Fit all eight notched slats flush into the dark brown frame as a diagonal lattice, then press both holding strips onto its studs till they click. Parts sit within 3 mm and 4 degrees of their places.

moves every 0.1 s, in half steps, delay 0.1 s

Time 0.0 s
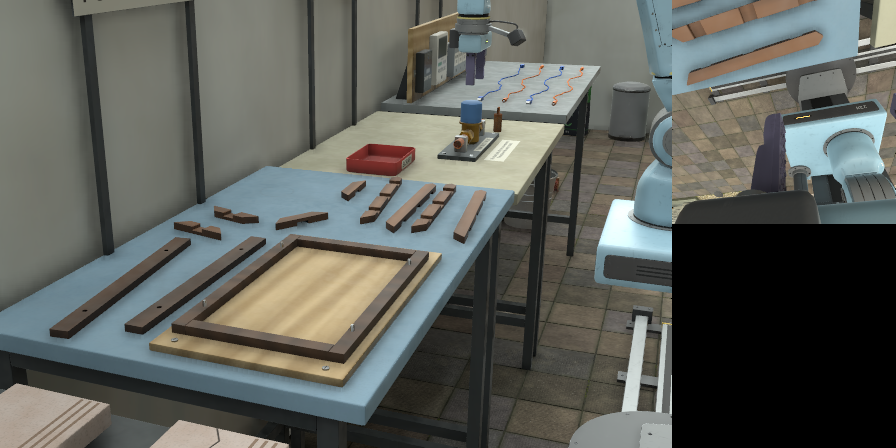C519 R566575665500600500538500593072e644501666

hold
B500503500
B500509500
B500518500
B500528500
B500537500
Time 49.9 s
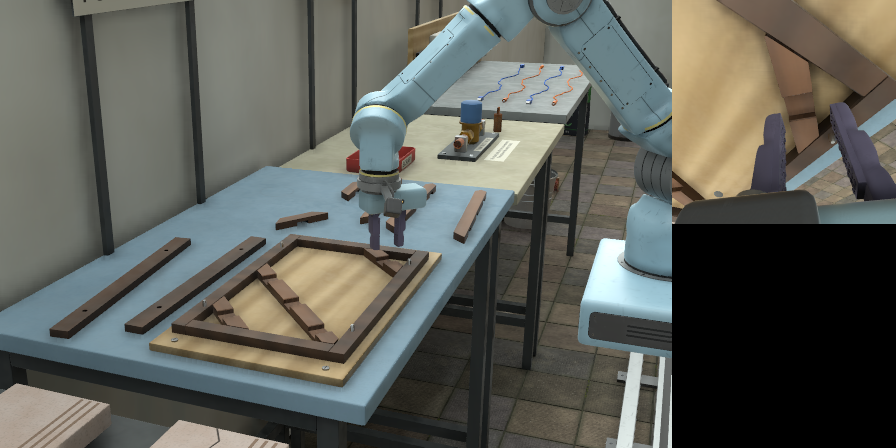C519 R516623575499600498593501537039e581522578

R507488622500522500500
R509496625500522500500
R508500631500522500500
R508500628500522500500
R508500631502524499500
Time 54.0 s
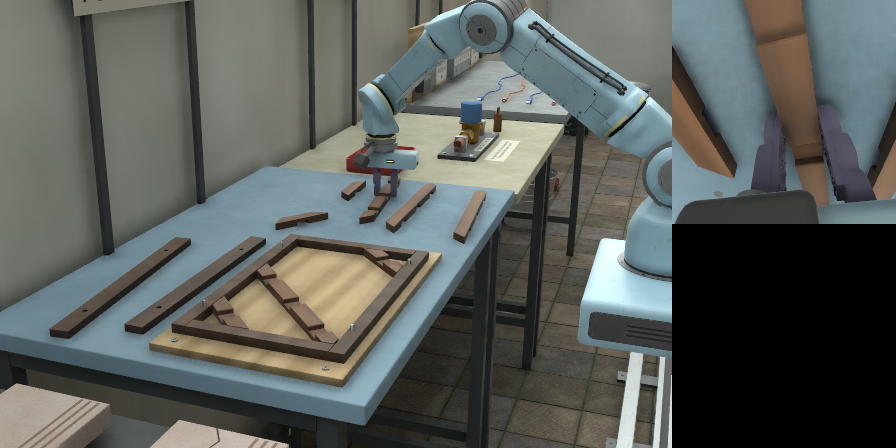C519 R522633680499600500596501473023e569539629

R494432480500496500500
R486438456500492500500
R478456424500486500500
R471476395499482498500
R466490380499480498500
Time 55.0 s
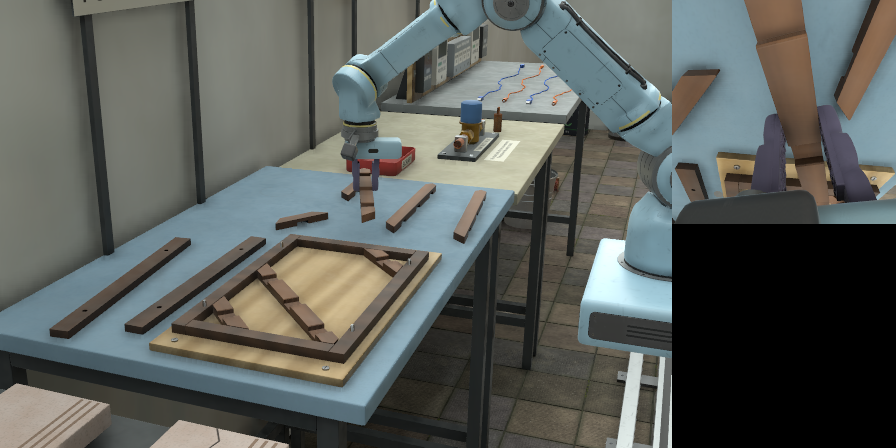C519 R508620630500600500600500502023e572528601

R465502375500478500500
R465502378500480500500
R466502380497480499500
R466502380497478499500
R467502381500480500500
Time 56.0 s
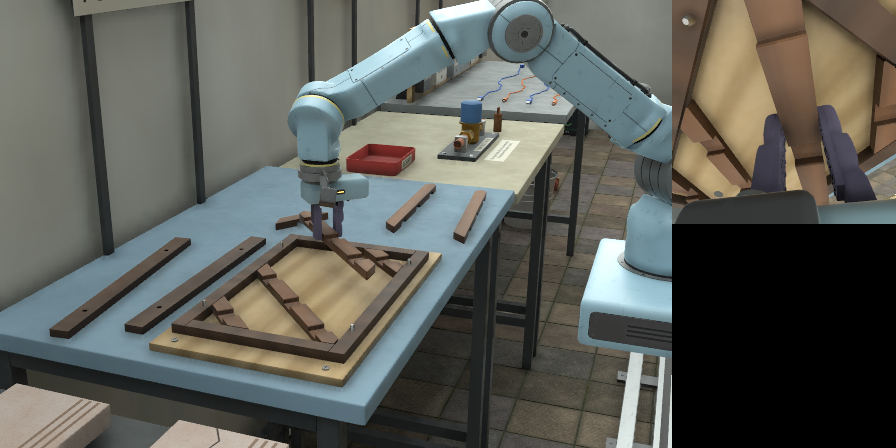C519 R492622571500600499593500537023e566539575

R493526478
R498522494
R500514500
hold
hold
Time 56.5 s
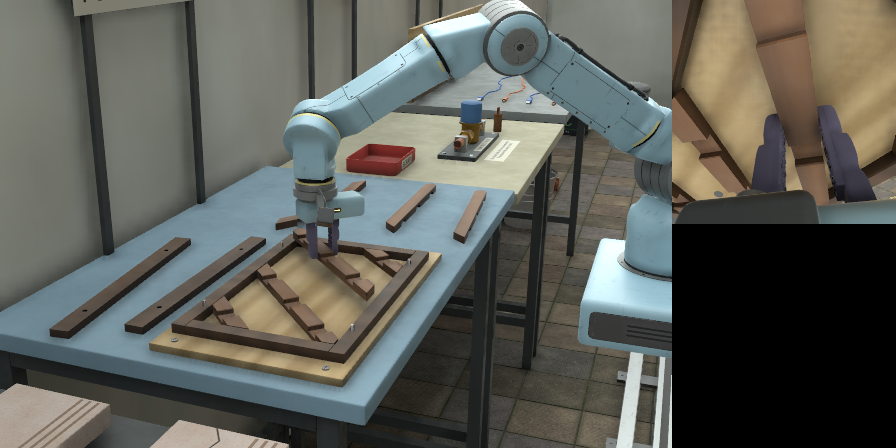C519 R491627568500600499592500539023e564542573

hold
R500502500
R500506500
R500510500
R500510500
R500510500
R500510500
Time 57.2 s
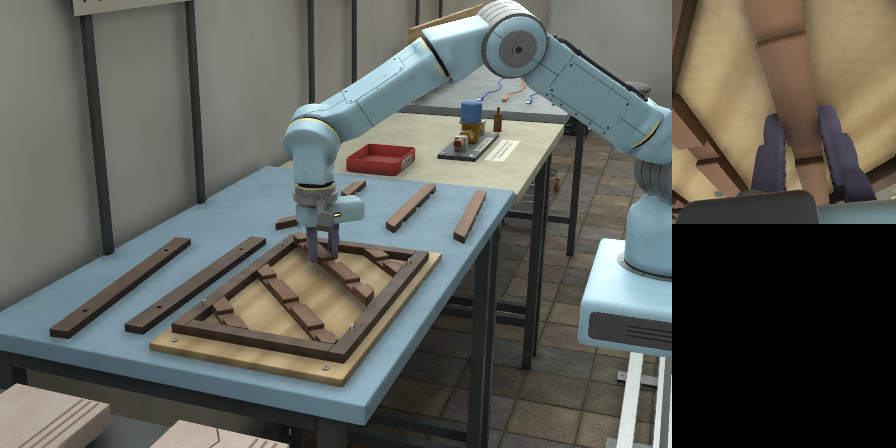C519 R491630568500600499592500539023e563543573

R500510500
R500510500
R500512500
R500512500
R500508500
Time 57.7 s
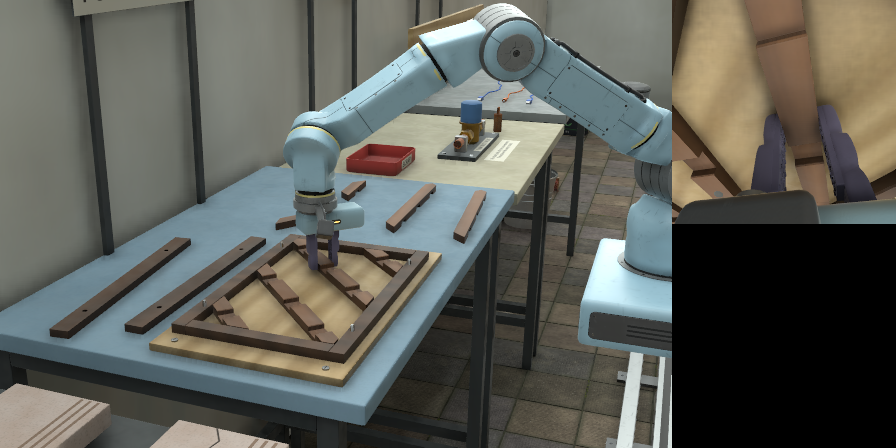C519 R491632568500600499592500538023e562544573

hold
hold
R500500500
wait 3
R500500500500500500510
R500500500500500500509
hold
hold
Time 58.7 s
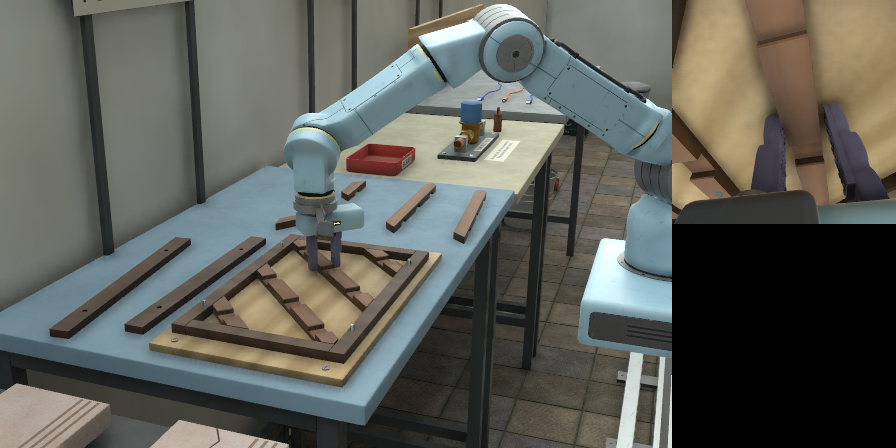C519 R491633568500600499592500539032e562544573

hold
R497500499
R496494498
R496482498
R498468501
R500458512501502502500
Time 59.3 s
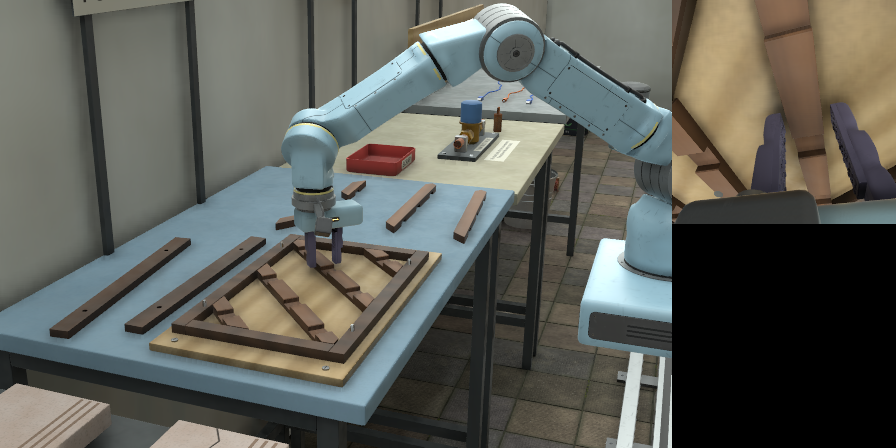C519 R490629567500600499592500539032e563543573

R504458533500506500508
R508464568500514500500
R510478601500518500500
R514490619500520500500
R515498623500522500500
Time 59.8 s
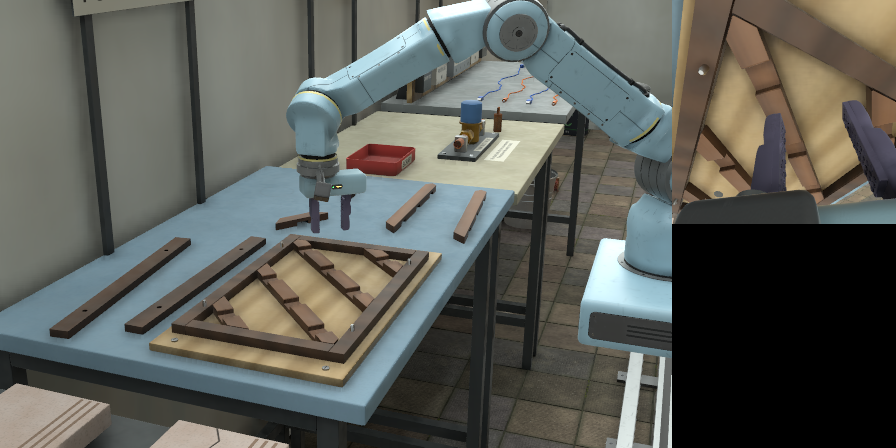C519 R492621588500600499596500526040e566536582

R514500626500522500500
R515500628500522500500
R515500623500522500500
R516500625500524500500
R515500628500524500500
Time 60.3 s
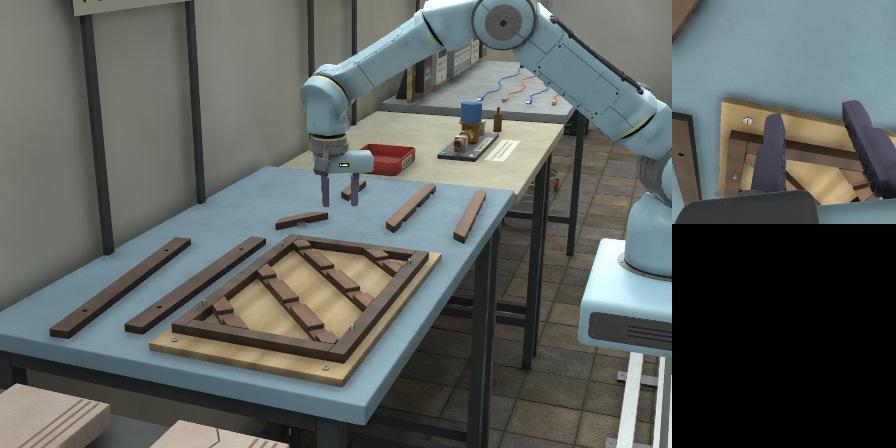C519 R496621623499600499600501505040e566535599

R515500628500522500500
R515500623500522500500
R514500626500522500500
R514500626500522500500
R515502623500522500500
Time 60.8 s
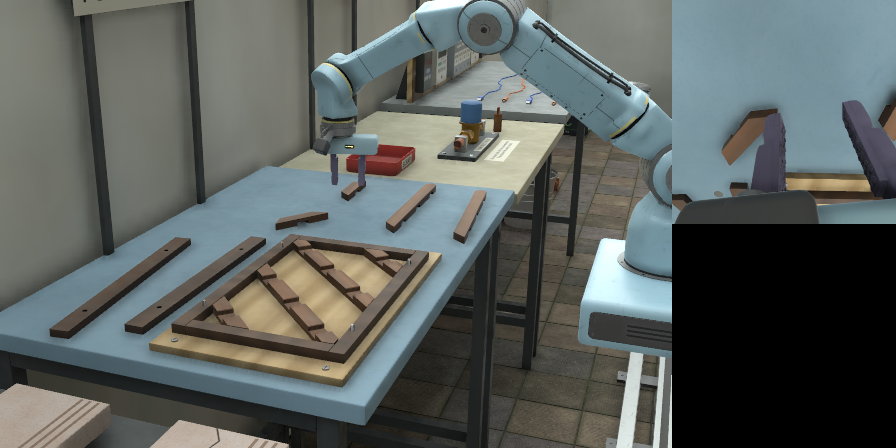C519 R501621658499600499599500483040e564540617

R513502617501522502500
R512504608503520501500
R511508588500516500500
R507512567500512500500
R504514543
